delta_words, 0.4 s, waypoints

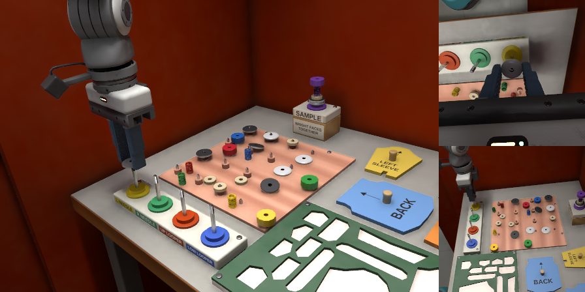R -168 289 561, 0 100 0, -71 0 71, 31. Base. Camera 368, -4 45 89, 100 9 0

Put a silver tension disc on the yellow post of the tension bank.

R down 10 away 1 close 8
